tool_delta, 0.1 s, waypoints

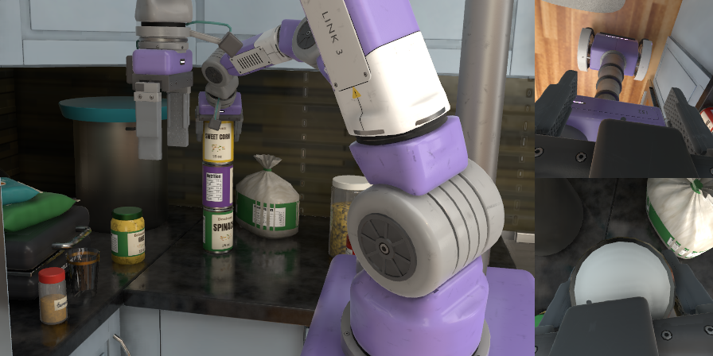R -114 242 1562, -9 76 64, 99 0 13, 78. L -133 147 861, 0 100 0, 20 0 98, 94. Camera 1438, 0 22 98, 100 -2 0

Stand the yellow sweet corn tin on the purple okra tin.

R499500501500500500516 L500500500
